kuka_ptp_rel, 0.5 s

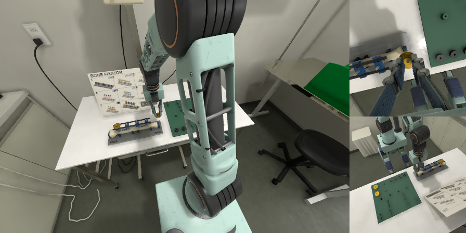R joints -13 21 0 110 -1 50 14, 467 96 909, 0 -1 -100, -1 -100 1, 17. Torso joints 289. Base. Camera -5 115 1421, 62 -16 -76, -26 -97 0

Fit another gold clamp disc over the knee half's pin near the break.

PTP_REL {A1 -10.40, A2 1.92, A3 2.98, A4 -9.88, A5 -1.23, A6 8.11, A7 13.75}
GRIP(0.3)
